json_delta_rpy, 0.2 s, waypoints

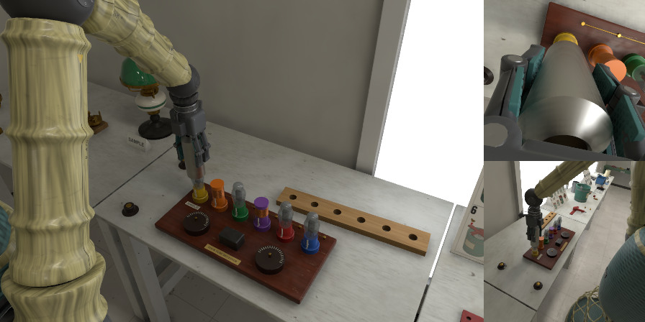R 650 -46 194, -1 0 -100, -9 -100 0, 52. Camera -33 -620 852, 67 41 -62, 48 -87 -5

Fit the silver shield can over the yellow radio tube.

{"arm": {"position": {"x": 0.1, "y": -0.2, "z": -31.2}, "rotation": {"roll": -0.1, "pitch": -0.1, "yaw": 0.0}, "grip": 0.35}}
